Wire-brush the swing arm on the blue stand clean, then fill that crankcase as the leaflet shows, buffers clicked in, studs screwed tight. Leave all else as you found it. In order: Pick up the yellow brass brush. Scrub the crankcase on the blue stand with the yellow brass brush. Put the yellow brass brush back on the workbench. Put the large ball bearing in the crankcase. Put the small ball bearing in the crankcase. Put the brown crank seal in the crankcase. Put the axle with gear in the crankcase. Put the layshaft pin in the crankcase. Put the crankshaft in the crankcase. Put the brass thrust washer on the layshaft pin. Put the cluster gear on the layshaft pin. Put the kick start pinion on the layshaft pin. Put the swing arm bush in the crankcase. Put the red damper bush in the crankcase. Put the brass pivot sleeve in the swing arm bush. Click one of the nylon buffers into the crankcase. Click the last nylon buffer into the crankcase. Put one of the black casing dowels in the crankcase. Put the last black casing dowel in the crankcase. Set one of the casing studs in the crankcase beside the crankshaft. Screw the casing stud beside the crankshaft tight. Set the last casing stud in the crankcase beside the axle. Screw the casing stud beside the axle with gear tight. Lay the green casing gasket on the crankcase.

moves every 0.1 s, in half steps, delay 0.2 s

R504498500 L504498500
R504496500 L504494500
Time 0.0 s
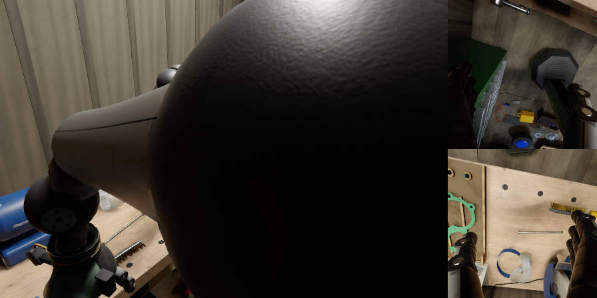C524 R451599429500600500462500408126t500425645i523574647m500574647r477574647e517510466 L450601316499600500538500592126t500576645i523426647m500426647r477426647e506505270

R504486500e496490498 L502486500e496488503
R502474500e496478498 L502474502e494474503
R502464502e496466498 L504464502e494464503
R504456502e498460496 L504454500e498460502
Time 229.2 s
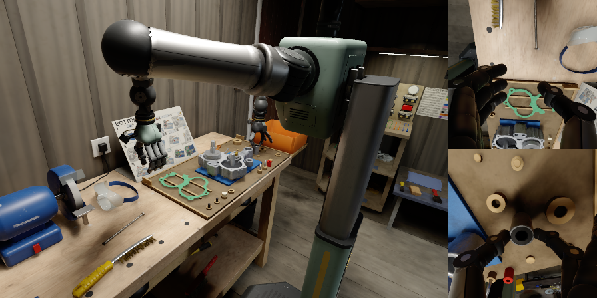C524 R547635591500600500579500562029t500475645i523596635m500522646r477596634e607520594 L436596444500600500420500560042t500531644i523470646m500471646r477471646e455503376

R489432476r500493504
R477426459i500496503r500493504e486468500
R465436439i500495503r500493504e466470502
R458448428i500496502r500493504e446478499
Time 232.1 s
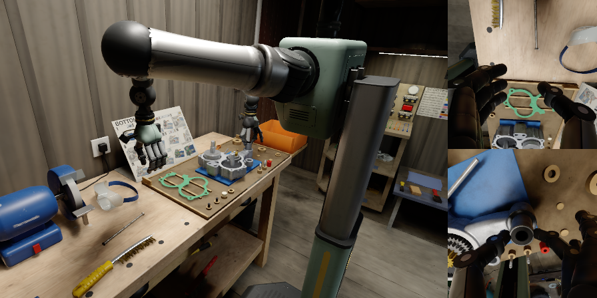C524 R532623568502600499579499562029t500475645i523578645m500522646r477577645e591515594 L436596444500600500420500560042t500531644i523470646m500471646r477471646e455503376

R502510498
R502510500
R502510500
R502508498
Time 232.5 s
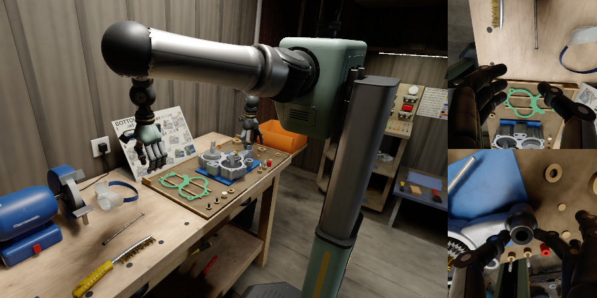C524 R533625568502600499579499562029t500475645i523578645m500522646r477577645e591516594 L436596444500600500420500560042t500531644i523470646m500471646r477471646e455503376

R502508498
R502506498
hold
hold
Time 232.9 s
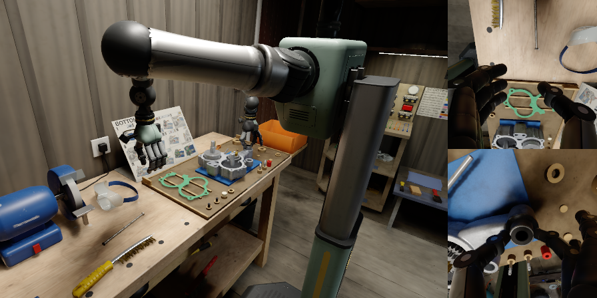C524 R533628568502600499579499562029t500475645i523578645m500522646r477577645e590518593 L436596444500600500420500560042t500531644i523470646m500471646r477471646e455503376

R502498500
hold
hold
hold
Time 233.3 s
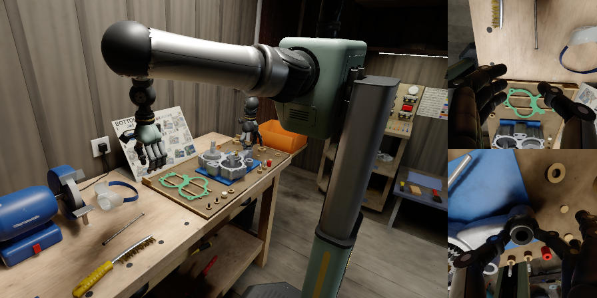C524 R533628568502600499579499562029t500475645i523578645m500522646r477577645e590518593 L436596444500600500420500560042t500531644i523470646m500471646r477471646e455503376

hold
Rt500512496m500483494
Rt500502499m500497499
Rt500499500m500501500
hold
Rt500499500
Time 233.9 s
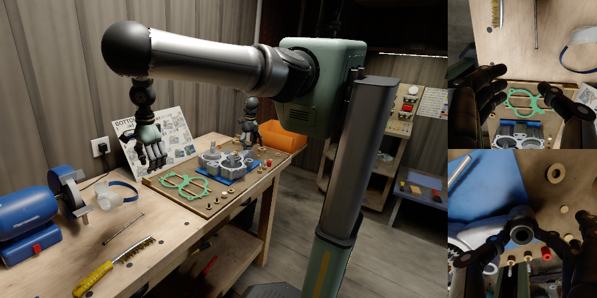C524 R533628568502600499579499562031t500474645i523578645m500523646r477577645e590518593 L436596444500600500420500560042t500531644i523470646m500471646r477471646e455503376

Rt500499500m500500499
Rt500496500m500503500
Rt500493500i500511494m500507500r500511494
Rt500494500i500514492r500514492
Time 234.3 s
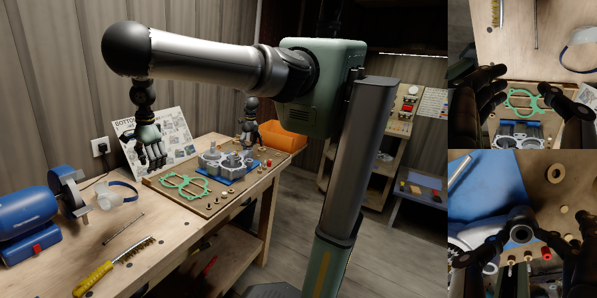C524 R533628568502600499579499562034t500473645i523578645m500524646r477577645e590518593 L436596443500600500420500560042t500531644i523470646m500471646r477471646e455503376

Rt500497500i500514492r500517490
Ri500512492r500513491
Ri500510493r500511492
R502496498i500509493r500508494
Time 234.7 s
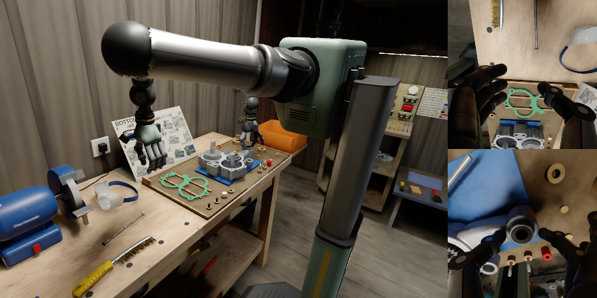C524 R533628568502600499579499562045t500467645i523593636m500531646r477594636e590518593 L436596444500600500420500560042t500531644i523470646m500471646r477471646e455503376

R502484498r500506496
R502474500
R502472500
R502476498i500501499r500501499
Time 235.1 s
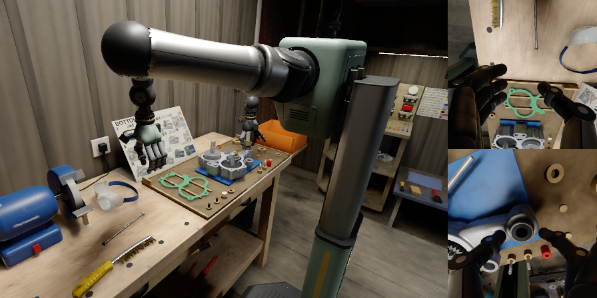C524 R532626568501600499579499562046t500467645i523601630m500531646r477602630e590517593 L436596444500600500420500560042t500531644i523470646m500471646r477471646e455503376

Rr500502498
hold
hold
R508486497t500502500m500498500r500502498
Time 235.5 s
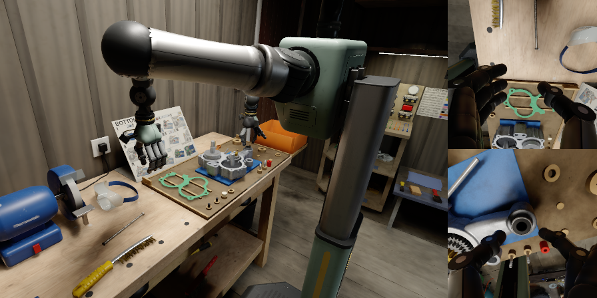C524 R533622568501600499579499562046t500467645i523602629m500531646r477601631e592515594 L436596443500600500420500560042t500531644i523470646m500471646r477471646e455503376

R519478490t500504499i500499501m500494499r500501499
R543496481500506500500t500514497i500496504m500479495r500499500e526494503
R564524471500512500500t500502500i500501500m500499500r500502498
R579540463500516502500t500499501i500501499r500504496
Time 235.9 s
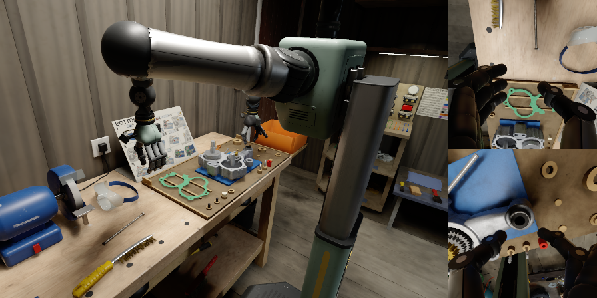C524 R537621566501600499580499560035t500471644i523602630m500524645r477599632e595514594 L436596444500600500420500560042t500531644i523470646m500471646r477471646e455503376

R585544460500516502500r500504496
R579540465502514500500i500502498r500504496
R564534469502512500500
R549528476500508500500
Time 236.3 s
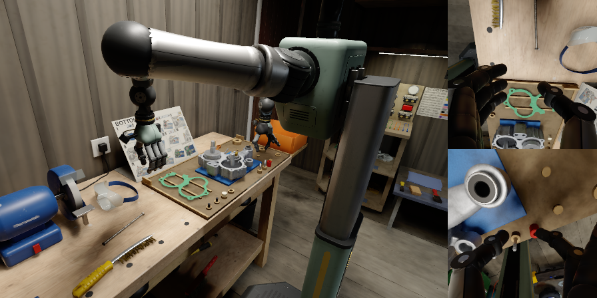C524 R552628560501600500585500552038t500471645i523600631m500527646r477598633e604519594 L436596444500600500420500560042t500531644i523470646m500471646r477471646e455503376

R532516484500504502500r500504496
R517506492
hold
R502500498
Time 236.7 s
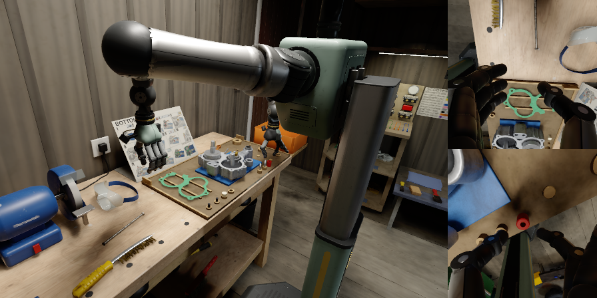C524 R561634555500600500588500547039t500471645i523601631m500528646r477598633e611523594 L436596444500600500420500560042t500531644i523470646m500471646r477471646e455503376

Rr500504496
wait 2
R502512500
R502524502r500504496
R502528502
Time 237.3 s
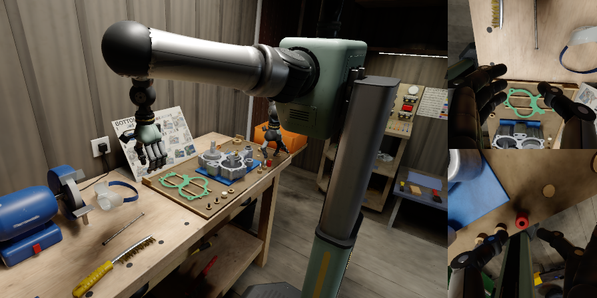C524 R561634555500600500588500547039t500471645i523601631m500528646r477598634e611524594 L436596444500600500420500560042t500531644i523470646m500471646r477471646e455503376

R500528500
R502526498
R502522498
R502512498r500504497
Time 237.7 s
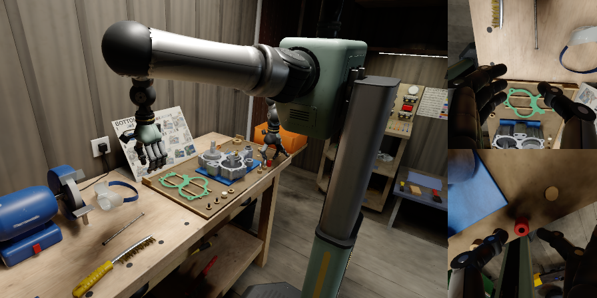C524 R561640556500600500588500547039t500471645i523601631m500528646r477597634e610526594 L436596444500600500420500560042t500531644i523470646m500471646r477471646e455503376

R502502500500502500500
hold
Rr500504496
Rt500502500i500502498m500499500
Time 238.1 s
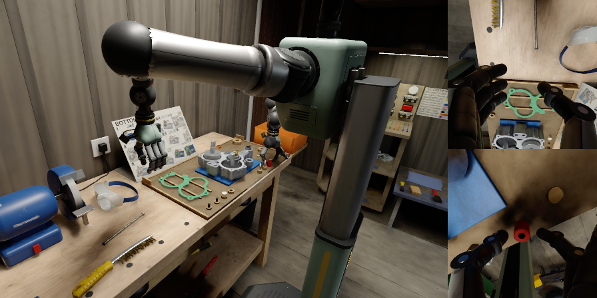C524 R561643555500600500588500547039t500471645i523601631m500528646r477598633e609528593 L436596444500600500420500560042t500531644i523470646m500471646r477471646e455503376

Rt500505500m500496500
hold
Rt500505500i500502498m500496500
Rt500505500m500496500
Rt500505500
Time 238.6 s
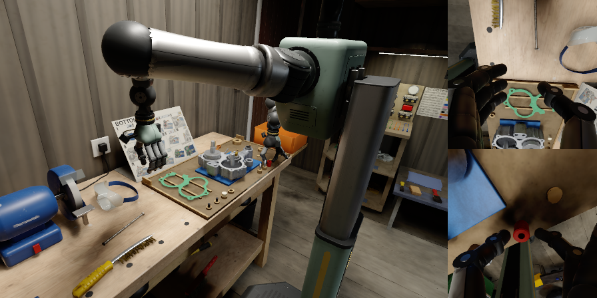C524 R561643556500600500588500547032t500475645i523601631m500524646r477598633e609528594 L436596444500600500420500560042t500531644i523470646m500471646r477471646e455503376

Rt500505500m500496500
Rt500505500m500496500
Rt500505500
Rt500499500m500496501
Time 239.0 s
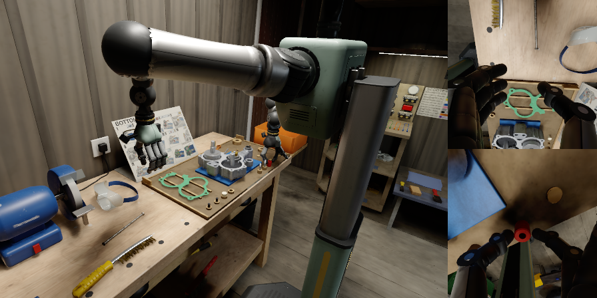C524 R561643556500600500588500547024t500479645i523600631m500521646r477598633e609528593 L436596444500600500420500560042t500531644i523470646m500471646r477471646e455503376

Rt500502499m500498499
Rt500506498i500501499m500492497r500502498
Rt500511496i500497502m500487495r500499501
Rt500512496i500494505m500486495r500496503
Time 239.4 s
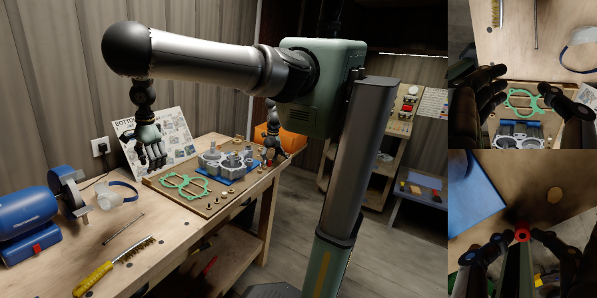C524 R561643556500600500588500547021t500480645i523600631m500519646r477598633e609528593 L436596444500600500420500560042t500531644i523470646m500471646r477471646e455503376

R502498498i500493505m500485495r500495504
R502488498i500495504r500494504
R502474498r500494504
R498458498i500495503
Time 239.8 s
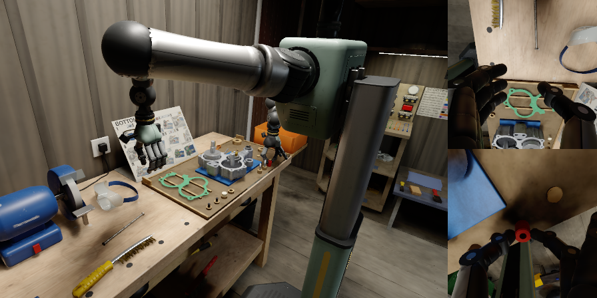C524 R561643555500600500588500547018t500482645i523593638m500518646r477594636e609528593 L436596444500600500420500560042t500531644i523470646m500471646r477471646e455503376

R495446495i500497502r500495503
R478434485500498500500m500485494r500495503
R457428473500496500500i500497502r500495503
R432440460500484498500i500498501r500496502
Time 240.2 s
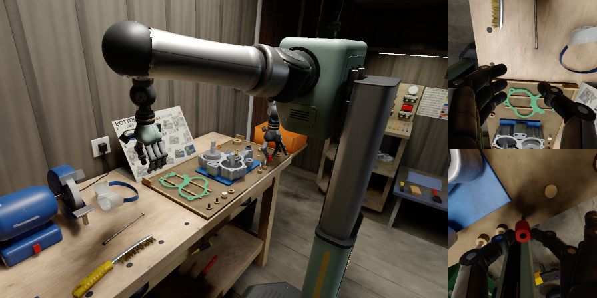C524 R560633555500600500588500547018t500482645i523588640m500518646r477588640e611524594 L436596444500600500420500560042t500531644i523470646m500471646r477471646e455503376

R417458452500472498500e376472495
R417470450500472498500i500499500r500497501e377478485
R421476452500476500500i500498501r500497501e392484477
R440490463500482500500i500497502r500497501e418496478
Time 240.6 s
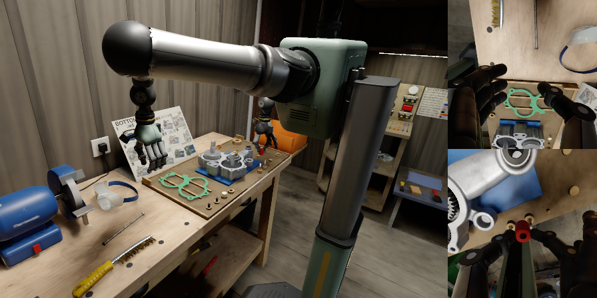C524 R544621546500600500581500559018t500482645i523586642m500518646r477583643e593518594 L436596444500600500420500560042t500531644i523470646m500471646r477471646e455503376

R459504473500488502500i500496502r500496502
R482520486
R495526495i500499500r500498501
R502518500500500500500i500499500
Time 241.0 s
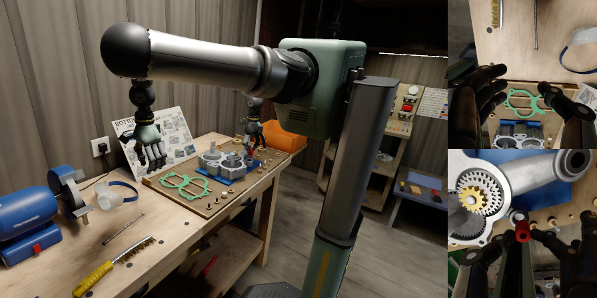C524 R532620538500600500573500568018t500482645i523583643m500518646r477579645e575517590 L436596443500600500420500560042t500531644i523470646m500471646r477471646e455504376

Ri500498501
hold
Ri500497501
hold
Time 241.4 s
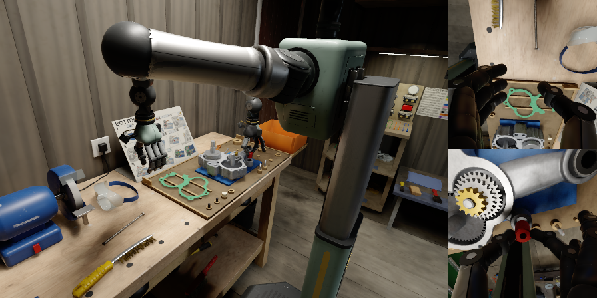C524 R532624538501600500573499568018t500482645i523581644m500518646r477577645e573519589 L436596444500600500420500560042t500531644i523470646m500471646r477471646e455504376

hold
R504500502
hold
hold
hold
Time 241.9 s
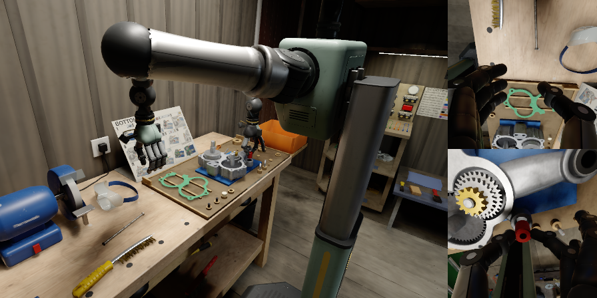C524 R532624538501600500573499568018t500482645i523578645m500518646r477577645e573519589 L436596443500600500420500560042t500531644i523470646m500471646r477471646e455504376

R502502498
R502506498502500496500
R500508498
R500506498502500496500
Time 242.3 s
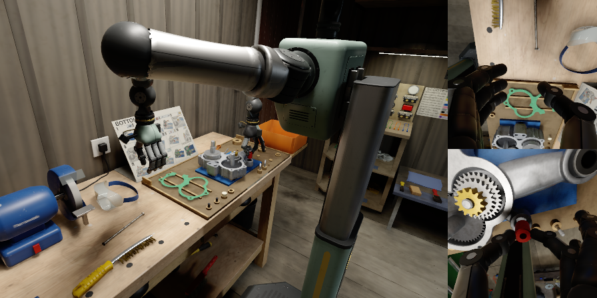C524 R532624538501600500573499568018t500482645i523578645m500518646r477577645e573520589 L436596443500600500420500560042t500531644i523470646m500471646r477471646e455504376

R502506498
R502506498
R502508500
R502508500
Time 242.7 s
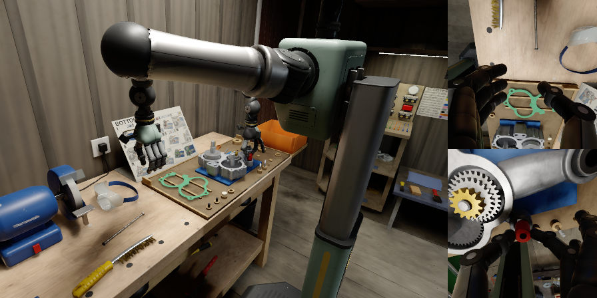C524 R532626538504600502573496568018t500482645i523578645m500518646r477577645e570521588 L436596443500600500420500560042t500531644i523470646m500471646r477471646e455504376

R504510500
R504512500
R502498500
hold
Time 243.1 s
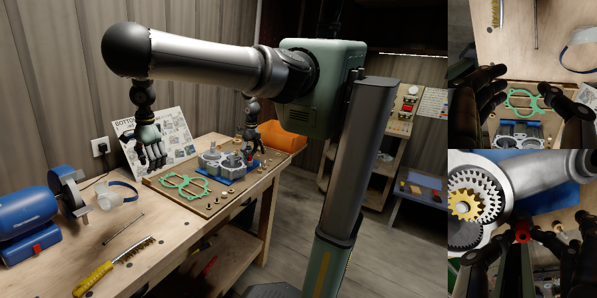C524 R531628537503600502573496568018t500482645i523578645m500517645r477577645e569522587 L436596443500600500420500560042t500531644i523470646m500471646r477471646e455504376

R504494500
hold
hold
hold
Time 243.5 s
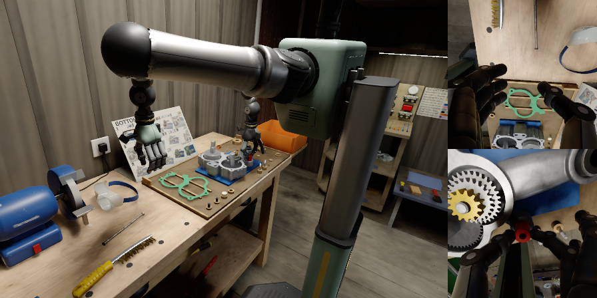C524 R531627537503600502573496568018t500482645i523578645m500518646r477577645e569522587 L436596444500600500420500560042t500531644i523470646m500471646r477471646e455504376

hold
R504502502
R504506502
R504508500
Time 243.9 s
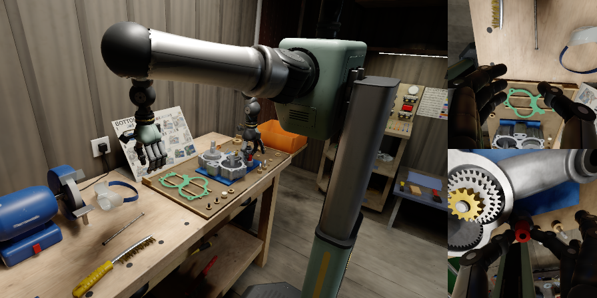C524 R531627537503600502573496568018t500482645i523578645m500518646r477577645e569522587 L436596443500600500420500560042t500531644i523470646m500471646r477471646e455504376

R504508500
R504508500
R504508500
hold
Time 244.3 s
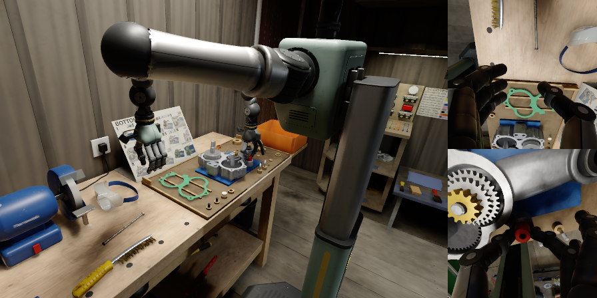C524 R531629537503600502573496568018t500482645i523578645m500518646r477577645e569523587 L436596443500600500420500560042t500531644i523470646m500471646r477471646e455504376

hold
R502500500
hold
Rt500508497m500489496
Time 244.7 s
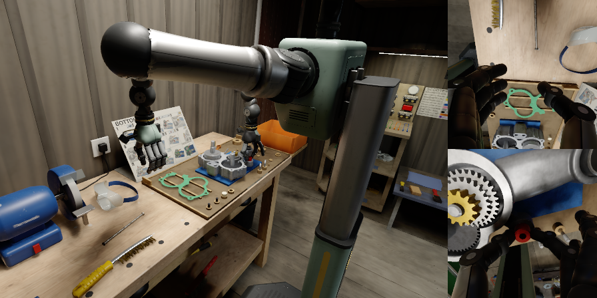C524 R532630537503600502573496568018t500482645i523578645m500518646r477577645e569524587 L436596443500600500420500560042t500531644i523470646m500471646r477471646e455504376

Rt500503499m500496499
Rt500499500m500501500
hold
Rt500499500
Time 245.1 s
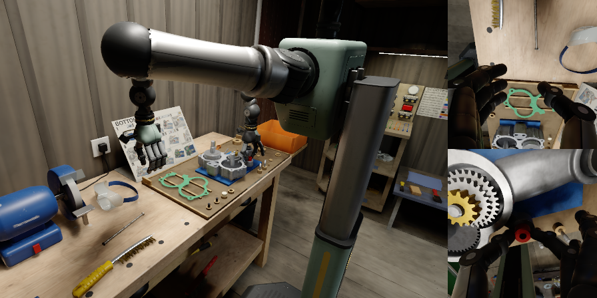C524 R531630537503600502573496568019t500481645i523578645m500518646r477577645e569524587 L436596443500600500420500560042t500531644i523470646m500471646r477471646e455504376

Rt500499500m500501500
Rt500497500m500503500
Rt500496500m500504500
Rt500496500i500503499m500503500r500503499
Rt500496500i500513493r500513493
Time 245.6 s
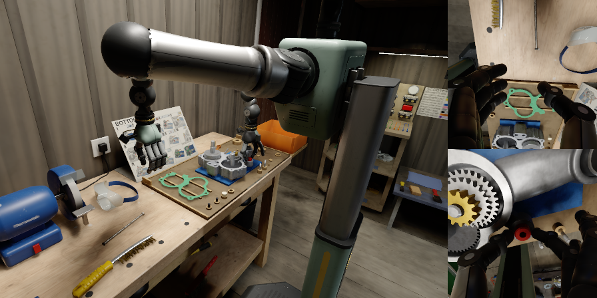C524 R531630537503600502573496568025t500479645i523578645m500521646r477577645e569524587 L436596443500600500420500560042t500531644i523470646m500471646r477471646e455504376

R504496500i500517491r500519489
R504488500i500516490r500518488
R502480500i500512491r500512491
R502476500i500505496r500508494
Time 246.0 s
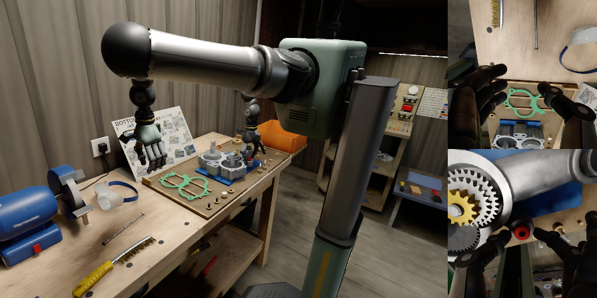C524 R532630537504600502573496568031t500475645i523592638m500523646r477592638e569524587 L436596443500600500420500560042t500531644i523470646m500471646r477471646e455504376

R502478500
R502488500r500503497
Ri500504496
R504498500i500504496r500501499
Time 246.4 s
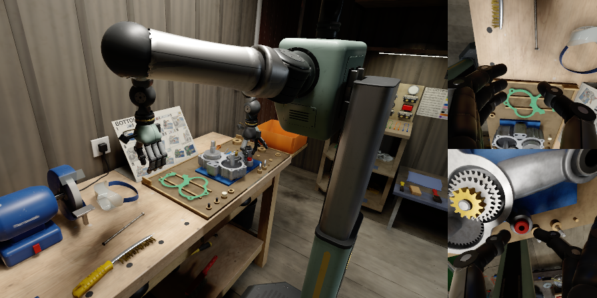C524 R531625537503600502573496568031t500474645i523599633m500523646r477601630e570521588 L436596443500600500420500560042t500531644i523470646m500471646r477471646e455504376

Rm500501501
R502498502
R498494516
R492490533500502500500
R481488556500504502500
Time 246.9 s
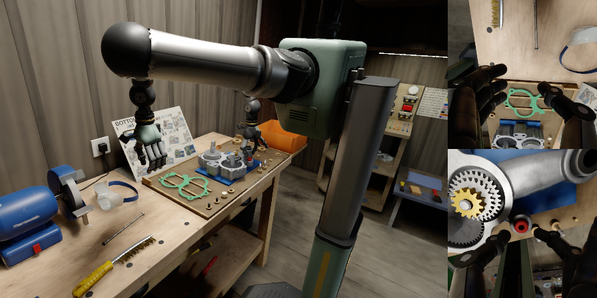C524 R532625538503600502573496568032t500474645i523598633m500524647r477603629e570521588 L436596443500600500420500560042t500531644i523470646m500471646r477471646e455504376

R469488573
R455492585500504502500
R443494592500504502500e500486502
R437498589500504502500e484488496
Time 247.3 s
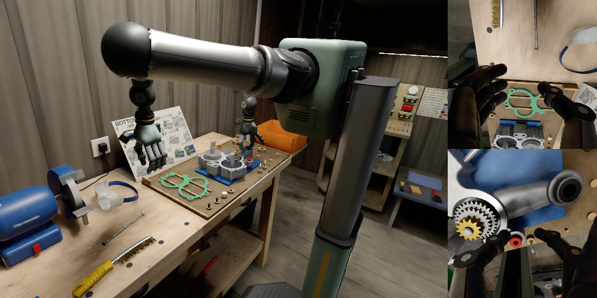C524 R527623549503600502574497567032t500474645i523598633m500524647r477602629e575518590 L436596443500600500420500560042t500531644i523470646m500471646r477471646e455504376

R431500586500504502500
R430502580
R426504582500502502500
R426506580502504502500
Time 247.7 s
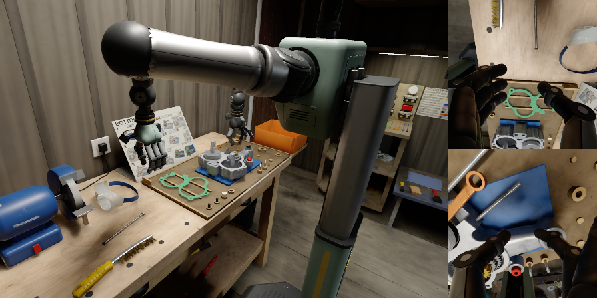C524 R513623568502600501577498564032t500474645i523598633m500524647r477602629e573516589 L436596444500600500420500560042t500531644i523470646m500471646r477471646e455503376

R428508576502504502500
R431506570
R440504559
R458502543502502504500
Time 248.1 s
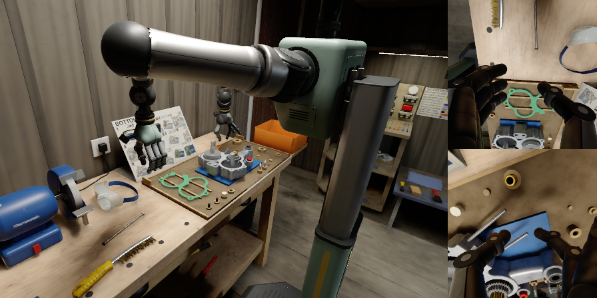C524 R496624586502600500578499562032t500474645i523598633m500524647r477602629e562518584 L436596444500600500420500560042t500531644i523470646m500471646r477471646e455503376

R474500529
R490498515
hold
hold
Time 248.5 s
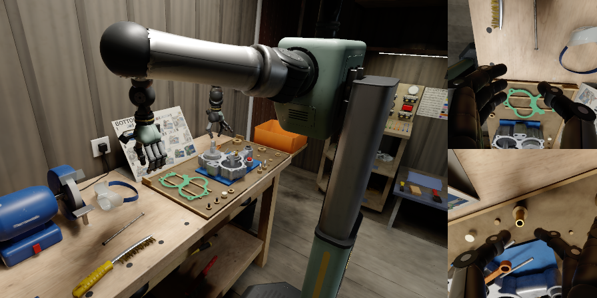C524 R486625596500600500579500562032t500474645i523598633m500524647r477602629e551521577 L436596443500600500420500560042t500531644i523470646m500471646r477471646e455503376

R504500500
hold
hold
R504510497
R505520495
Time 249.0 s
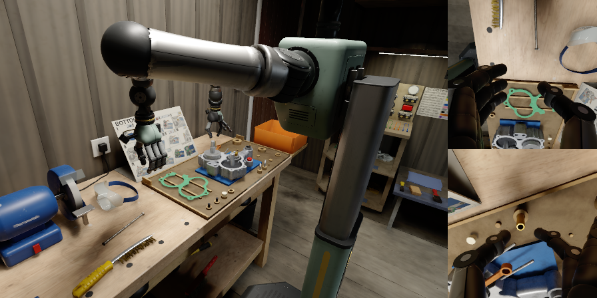C524 R485626596500600500579500562032t500474645i523598633m500524647r477602629e551521577 L436596443500600500420500560042t500531644i523470646m500471646r477471646e455503376

R505526495
R502526496
R502524498
R504520500
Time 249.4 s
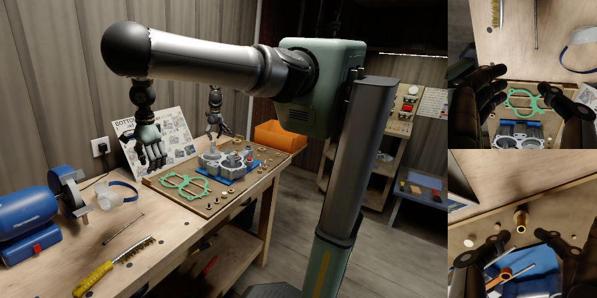C524 R486629596500600500579500562032t500474645i523598633m500524647r477602629e550524576 L436596443500600500420500560042t500531644i523470646m500471646r477471646e455503376

R504510500
R504502500500500500500
hold
hold
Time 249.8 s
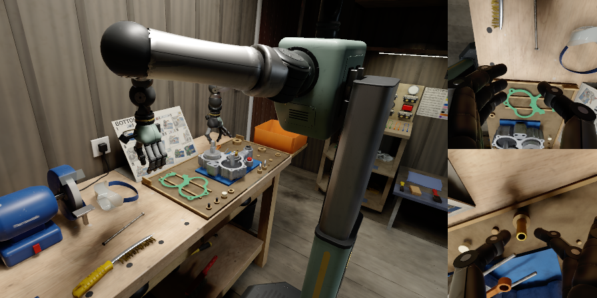C524 R485634596500600500579500562032t500474645i523598633m500524647r477602629e549527575 L436596443500600500420500560042t500531644i523470646m500471646r477471646e455503376

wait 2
Rt500504500m500496500
Rt500505500m500494500
Rt500505500
Rt500505500m500494500
Rt500505500m500494500
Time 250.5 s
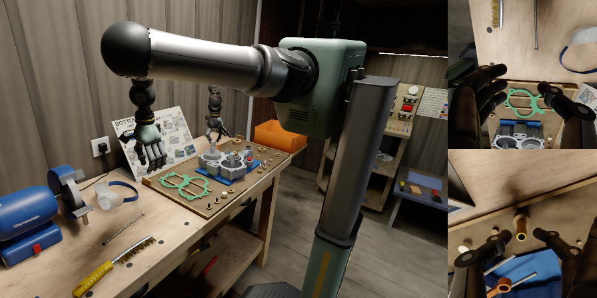C524 R485634596500600500579500562028t500477645i523598633m500522647r477602629e549527574 L436596443500600500420500560042t500531644i523470646m500471646r477471646e455503376

Rt500505500m500494500
Rt500505500m500494500
Rt500505500m500494500
Rt500501500m500497499
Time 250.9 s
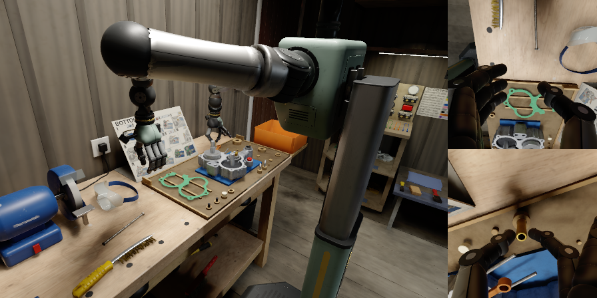C524 R485634596500600500579500562014t500482645i523598633m500514647r477602629e549527574 L436596443500600500420500560042t500531644i523470646m500471646r477471646e455503376

Rt500505498i500503497m500490496r500498502
Rt500510496i500499500m500483492r500494505
Rt500513494i500496503m500480490
R504492498i500495504r500494505
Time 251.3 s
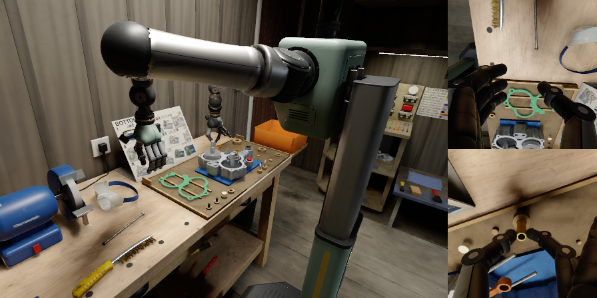C524 R485634596500600500579500562011t500484645i523598633m500512647r477602630e549527574 L436596443500600500420500560042t500531644i523470646m500471646r477471646e455503376

R504482498t500514494i500496503m500481491r500494505
R504472500t500513495r500493505
R504470500i500498501r500493505
R508466497r500493504
